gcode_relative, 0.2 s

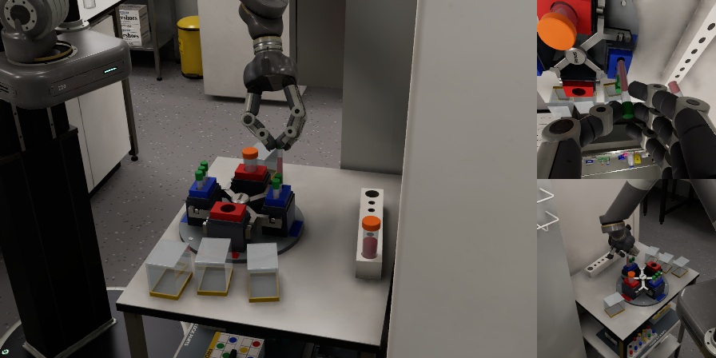R 571 183 1043, 42 -37 -83, 80 57 16, 10, tips 0 -16 175, 30 10 176, 0 17 179, -30 10 176. Base. Camera 1343 -735 1637, -57 65 -50, 76 65 -2

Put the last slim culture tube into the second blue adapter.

G91 G1 X-0.2 Y0.1 Z-18.4 A0.0 B0.0 C0.0 S0.0
